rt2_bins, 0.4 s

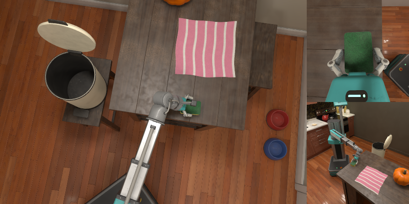R 779 337 28, 54 -48 -69, -66 -75 0, 70. Camera 536 304 1203, 9 13 -99, 81 -59 0

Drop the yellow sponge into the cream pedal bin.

0 130 126 118 140 143 128 1
